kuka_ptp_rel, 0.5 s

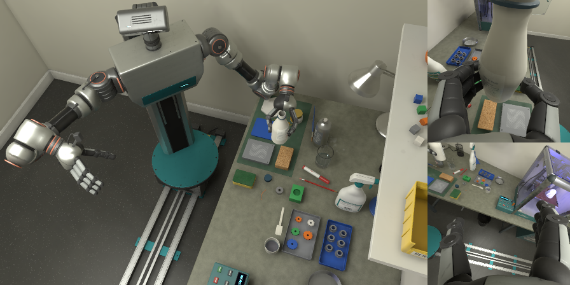R joints 91 64 -43 86 -73 85 -132, 570 -346 544, 57 59 -57, 82 -45 36, 126, tips 0 -75 145, 23 74 147, 0 74 147, -23 74 147. L joints 17 30 15 138 66 -88 85, 555 321 281, 71 -56 -43, -62 -78 0, 59, tips 0 42 145, 23 -32 147, 0 -35 147, -23 -34 147. Torso joints 635. Base. Camera 1259 -192 1551, -52 16 -84, 43 90 -9

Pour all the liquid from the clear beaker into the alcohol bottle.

R: PTP_REL {A1 -0.08, A2 -0.14, A3 -0.09, A4 -0.29, A5 -0.07, A6 -0.03, A7 -0.20}
L: PTP_REL {A1 0.11, A2 -0.07, A3 -0.33, A4 -0.23, A5 -0.25, A6 0.09, A7 -0.06}
L: GRIP(43.8)
SET_base({forward 4.1, left -4.4, turn_left 2.01})
